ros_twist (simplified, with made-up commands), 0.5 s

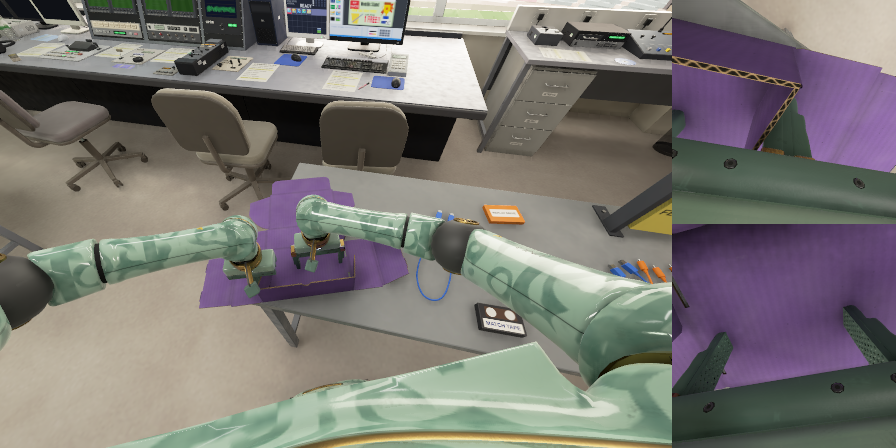R 458 -34 15, 0 0 -100, 5 100 0, 110. L 426 130 20, -1 1 -100, 7 100 1, 0. Base. Head -11 53. Camera 123 -15 626, 59 -12 -79, -20 -98 0

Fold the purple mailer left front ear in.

right_twist: {linear: {x: 0.000, y: 0.000, z: 0.000}, angular: {x: 0.00, y: 0.00, z: 0.00}}
right_gripper: {position: 0.110}
left_twist: {linear: {x: -0.041, y: -0.086, z: 0.005}, angular: {x: -0.32, y: 0.02, z: 0.00}}
left_gripper: {position: 0.000}
cmd_vel: {linear: {x: 0.000, y: 0.000}, angular: {z: 0.000}}
head: {pan: 0.00, tilt: 0.00}
